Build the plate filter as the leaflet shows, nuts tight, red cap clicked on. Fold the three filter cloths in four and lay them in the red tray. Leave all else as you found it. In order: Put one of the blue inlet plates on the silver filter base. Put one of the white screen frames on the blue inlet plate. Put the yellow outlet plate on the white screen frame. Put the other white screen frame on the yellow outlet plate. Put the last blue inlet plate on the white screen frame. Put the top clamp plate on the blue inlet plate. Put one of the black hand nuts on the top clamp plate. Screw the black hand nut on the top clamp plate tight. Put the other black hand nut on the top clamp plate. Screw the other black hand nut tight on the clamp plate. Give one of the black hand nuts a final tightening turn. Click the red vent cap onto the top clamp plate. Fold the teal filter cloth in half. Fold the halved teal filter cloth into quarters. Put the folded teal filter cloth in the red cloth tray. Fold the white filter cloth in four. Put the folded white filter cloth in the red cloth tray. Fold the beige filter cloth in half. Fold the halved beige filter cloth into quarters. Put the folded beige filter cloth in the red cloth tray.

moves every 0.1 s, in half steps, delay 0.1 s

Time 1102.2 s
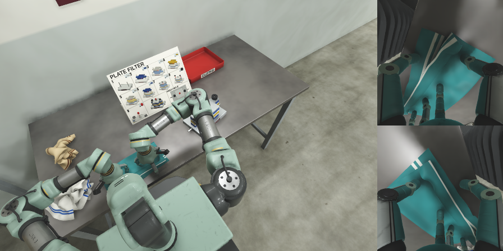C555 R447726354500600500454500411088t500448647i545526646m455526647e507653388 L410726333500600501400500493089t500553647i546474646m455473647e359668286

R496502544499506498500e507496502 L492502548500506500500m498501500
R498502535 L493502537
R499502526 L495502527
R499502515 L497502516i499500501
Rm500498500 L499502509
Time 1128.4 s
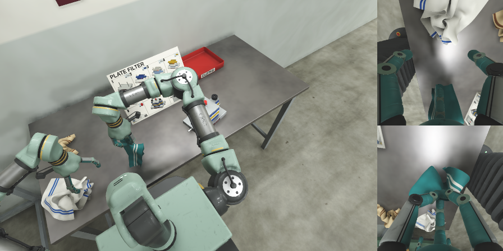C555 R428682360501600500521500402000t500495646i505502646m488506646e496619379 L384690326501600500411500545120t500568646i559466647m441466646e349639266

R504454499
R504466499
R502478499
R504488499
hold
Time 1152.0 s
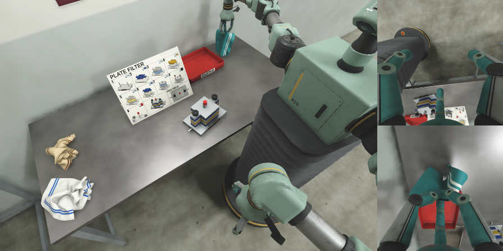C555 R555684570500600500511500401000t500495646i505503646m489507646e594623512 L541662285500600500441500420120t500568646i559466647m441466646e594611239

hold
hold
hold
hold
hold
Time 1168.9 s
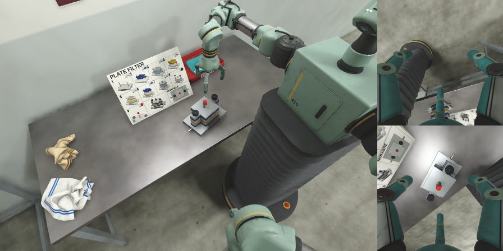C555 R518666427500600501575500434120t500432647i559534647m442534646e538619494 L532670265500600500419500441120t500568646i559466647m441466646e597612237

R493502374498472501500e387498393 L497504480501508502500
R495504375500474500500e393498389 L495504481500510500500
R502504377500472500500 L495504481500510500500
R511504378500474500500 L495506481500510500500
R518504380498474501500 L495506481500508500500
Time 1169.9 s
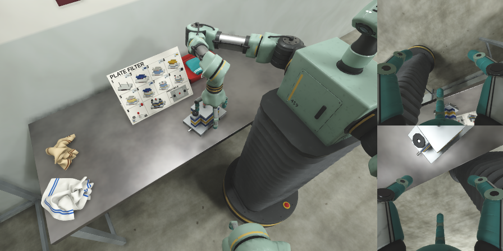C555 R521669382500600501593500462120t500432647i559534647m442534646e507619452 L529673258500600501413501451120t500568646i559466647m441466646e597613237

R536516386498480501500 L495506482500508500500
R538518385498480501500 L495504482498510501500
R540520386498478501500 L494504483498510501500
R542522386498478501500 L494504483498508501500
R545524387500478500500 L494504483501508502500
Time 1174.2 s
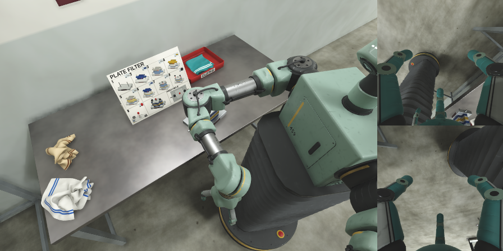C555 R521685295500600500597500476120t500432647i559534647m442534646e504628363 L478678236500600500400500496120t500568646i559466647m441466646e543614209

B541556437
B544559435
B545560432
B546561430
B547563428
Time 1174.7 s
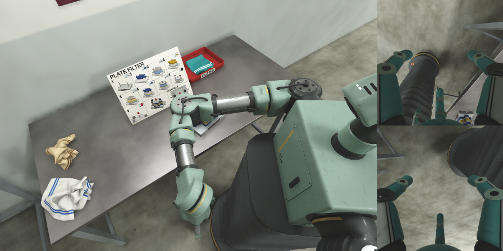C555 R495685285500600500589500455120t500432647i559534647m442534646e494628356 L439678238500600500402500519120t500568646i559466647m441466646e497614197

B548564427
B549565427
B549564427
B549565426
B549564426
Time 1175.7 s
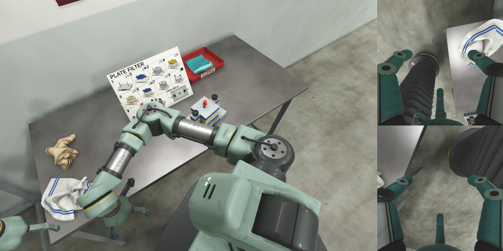C555 R435685286500600500556500417120t500432647i559534647m442534646e468628349 L364678272500600500423501564120t500568646i559466647m441466646e394614209

B542556437
B540554440
B538551443
B535548446
B532544450
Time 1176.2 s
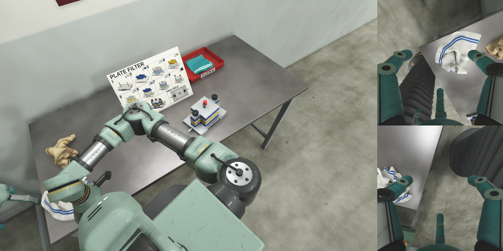C555 R412685296500600500538500407120t500432647i559534647m442534646e457628350 L339678297500600500438501578120t500568646i559466647m441466646e355614228

B529541454
B527537458
B524533463
B520529468
B517525472
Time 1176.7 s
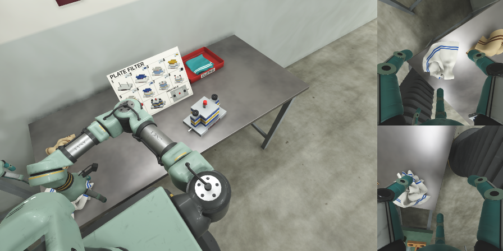C555 R397685305500600500524500403120t500432647i559534647m442534646e450628352 L325678316500600500450501586120t500568646i559466647m441466646e332614246

B514521477
B511516483
B507511488
B504506493
hold
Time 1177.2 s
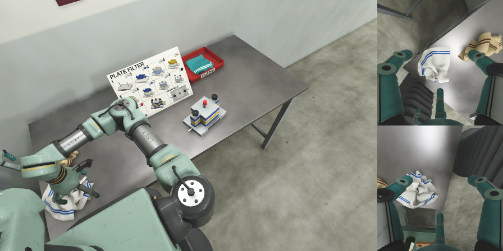C555 R392685309500600500519500402120t500432647i559534647m442534646e447628353 L321678324500600500455501589120t500568646i559466647m441466646e323614254

hold
hold
hold
hold
hold
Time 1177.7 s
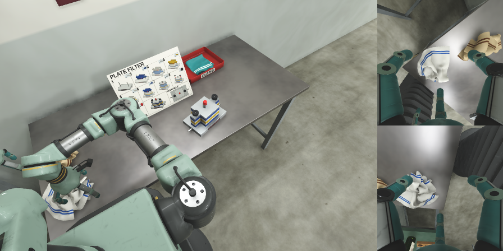C555 R393685309500600500519500402120t500432647i559534647m442534646e447628353 L321678324500600500455500589120t500568646i559466647m441466646e323614254

hold
hold
hold
hold
hold
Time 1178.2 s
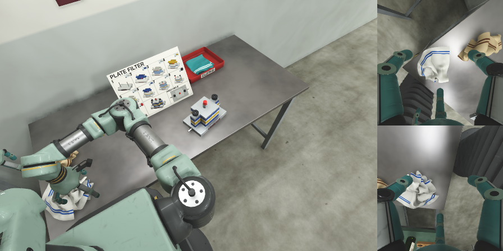C555 R392685309500600500519500402120t500432647i559534647m442534646e447628353 L321678324500600500455500589120t500568646i559466647m441466646e323614254

B494503506
B484509516
B477514524
B479513521
hold
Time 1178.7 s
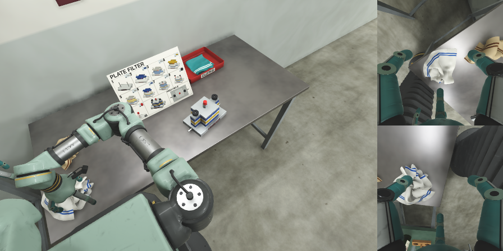C555 R389685297500600500524500403120t500432647i559534647m442534646e441628344 L317677308500600500450500587120t500568646i559466647m441466646e323614238

hold
hold
hold
hold
hold
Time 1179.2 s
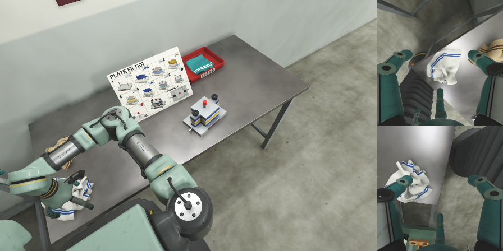C555 R389686299500600499524499403120t500432647i559534647m442534646e442628344 L317678310500600499450501587120t500568646i559466647m441466646e323614238

hold
hold
hold
hold
hold
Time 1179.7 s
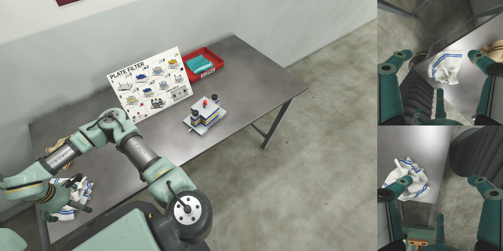C555 R389685296500600500524500403120t500432647i559534647m442534646e441628343 L317678307500600500450500586120t500568646i559466647m441466646e323614237

hold
hold
R493500492500502500500t500503500i498499500m502499500 L506504504t500499500i499500500m502501500
R485502493500504500500t500512500i491495500m509495500 L510516515t500490500i492505500m509505500
R469510492500506500500t500513500i489494500m511494500 L515532535t500488500i490506500m511506500
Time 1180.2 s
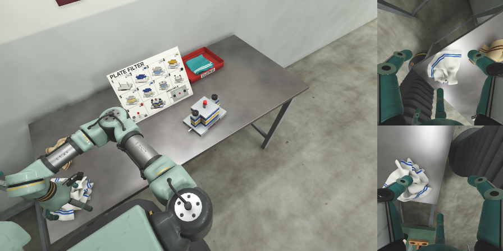C555 R388685296500600500524500403117t500434647i558533647m442533646e441628343 L317678308500600500450500587119t500567646i559466647m442466646e323614237

R459518492500508500500i489494500m511494500 L518546549500502500500i490506500m511506500
R448526488500510500500i490494500m511494500 L519556557t500494500i490506500m511506500
R443532485501512502500t500502500i490494500m511494500 L522564558i490506500m511506500
R442538483501514502500t500504500i490494500m511494500 L523568555501502502500t500496500i490506500m511506500
R442542483501514502500t500507500i490494500m510494500 L522570552t500493500i490506500m510506500
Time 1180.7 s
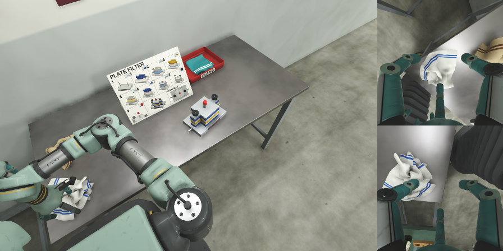C555 R378691294500600500517500401081t500447647i541523647m461523646e434631336 L320690319501600499451501587083t500554646i542476647m460477646e327621249

R448548486500514500500t500508500i490494500m510494500 L520572546503504501500t500492500i489506500m510506500
R452552486500514500500t500511500i490494500m510494500 L519572540t500489500i489506500m510506500
R455556489501512502500t500512500i491495500m504497500 L517574534t500488500i490505500m508505500
R460558490501512502500t500512500i495498500m504497500 L517572528t500488500i495503500m504502500
R462564491t500508500i499500500m500499500 L515572522t500488500i496502500m503502500
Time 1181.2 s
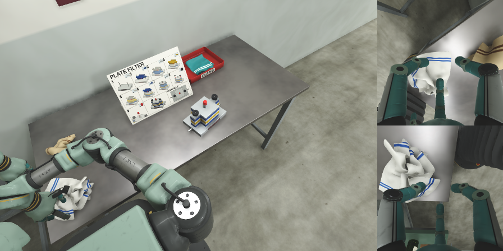C555 R368701291500600500508500400052t500463647i527516647m471516646e428638327 L323705327500600500452500588052t500538646i528484647m472484646e332631258

R464570490t500507498i489494496m513493496 L513574517t500497499i493504498m506504498
R469580492t500503500i499499500m502499500 L511574513t500488496i480511492m519511492
R474584493t500508498i490494497m509495497 L509572507t500498500i497502499m502501500
R485580495t500518494i481489491m518490491 L508564505t500488497i490506495m510506496
R493568498t500501500i500499500m500500501 L505554502t500503502i511494504m490494504
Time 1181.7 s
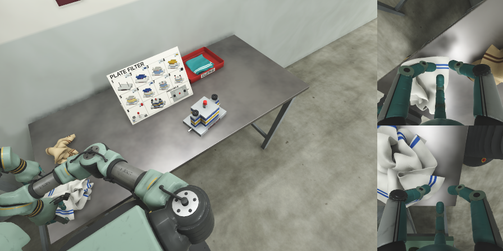C555 R361717290501600500506500400027t500475644i517510643m482510643e425647318 L325719330500600500452500588029t500527645i517490643m482490644e336640262

R499554498t500495502i509505503m492505503 L504540500t500503502
R502538499t500490504m486508506 L504526499
R504524499 L503514497t500502501
hold
hold
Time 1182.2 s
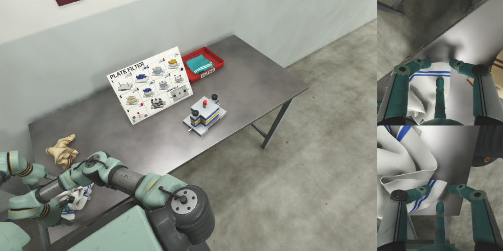C555 R361725290500600500506500400043t500470646i525514646m475515646e425652315 L325725330500600500452500588043t500530647i525485646m475485646e338643264

L504496499500502500500
hold
hold
L504496499
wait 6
R504498500 L504498499
R504500500 L504500499
R504504500 L504504499
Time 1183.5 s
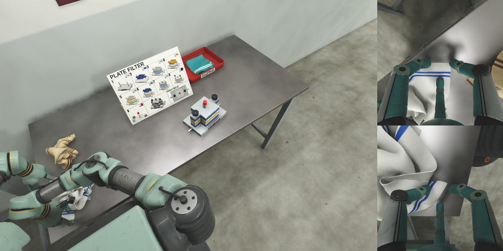C555 R361725290500600500506500400044t500470647i526515646m474515647e425652315 L325726330500600500453500588044t500530647i526485647m474485646e338644264

R504506499 L504506499
R504508499 L503508497
R504508499 L503508497
R504510499
L503506497m499500501
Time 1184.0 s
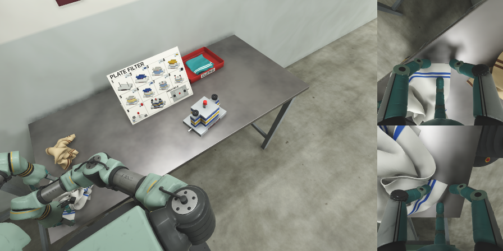C555 R361726290500600501506501400044t500470646i526515646m474515647e425653314 L325726330500600501453500588044t500530647i526485646m475485646e339644264

R502508499
R502506499
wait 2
Rt500504501i497498501m504498501 Lt500495500i496502501m503502501
R504504499m504498500 L503504497
Rt500504500i496498500m504497500 Lt500495500i496502500
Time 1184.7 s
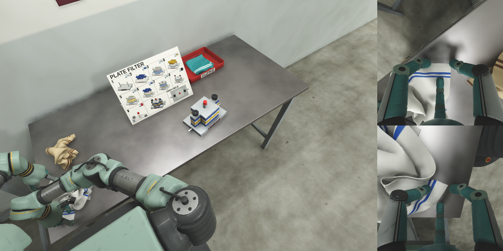C555 R361726290500600501506501400041t500472646i525514647m475515647e425653314 L325726330501600500453500588041t500528647i526486647m476486646e339644264

Rt500505500i495498500m505497500 Lt500495500i495503500m504502500
Rt500505500i495498500m504497500 Lt500495500i495503500m504502500
Ri496498500m504497500 Lt500495500i495502500m504502500
Rt500504501i496497500m504497500 Lt500495500i495502500m503502500
Rt500504501i496497500m504497500 Lt500495500i495502500m503502501
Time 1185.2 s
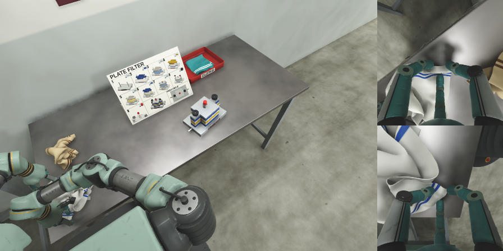C555 R361726290500600501506501400028t500479646i520512647m481511647e425653314 L325726330500600500453500588027t500520647i520489647m481489646e339644264

Rt500504501i496497500m504498500 Lt500495500i496502500m503502501
R504504499t500504500i496498500m505498500 Lt500495500i496502500m503502501
Rt500504500i496498500m505498500 Lt500495500i496502500m503502500
Rt500504501i496498500m504498500 Lt500495500i496502500m503502500
Rt500503501i496498500m504497500 Lt500495500i496503500m503502501
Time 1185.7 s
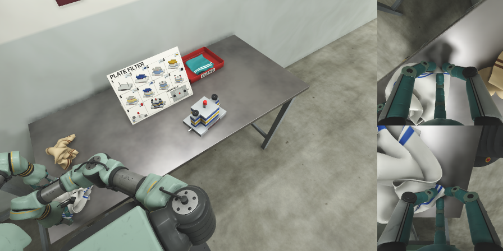C555 R361726290500600501506501400015t500486646i515509647m487508647e425653314 L325726330500600501453500588015t500513647i515491646m486492646e339644264

Rt500503501i496498500m504497500 L503506497t500495500i496503500m503502501
Rt500503501i496498500m504497500 Lt500495500i496503500m503502501
Rt500503501i496497500m504497500 Lt500495500i496502500m503502500
Rt500499501i495497500m505497500 L502506495t500495500i495503500m504503500
Rt500499500i495496499m506496499 Lt500493499m500501500
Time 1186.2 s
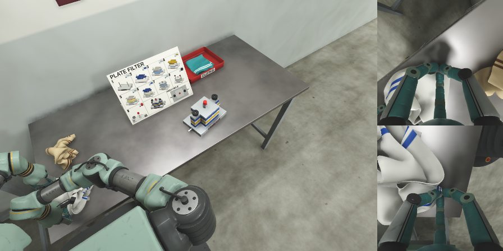C555 R361726290500600501506501400005t500492647i511507647m491505648e425653314 L325726330500600501453499588005t500507647i511494647m490494647e339644264

Ri493496499m503499499 Lt500498499i494504499
Rt500500499i493496498 Lt500495497i495503497m504503498
Rt500503499i496498498m505498498 Lt500492496i491505495m509506496
Rt500506497i493496495m509495495 Lt500488494i488507492m514508493
Rt500509496i489494493m512493493
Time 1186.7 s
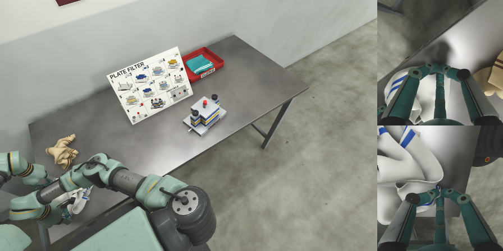C555 R361726289500600500506500400003t500490647i508505648m493505648e425653314 L325726330500600501453499588002t500506648i508495647m490494647e339644264

Rt500510495i488493492m513492492
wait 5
R504504500t500517491i479487485m522487484 L503506497t500481489i480510487m522514486
R505496502t500526483i468481472m533480471 L505498496t500472480i469516473m533520472
R505486502t500531478i463478463m537478462 L505488496498498501500t500467474i464519465m538523464
R506470504t500531477i463478462 L507470495498496501500m538523464
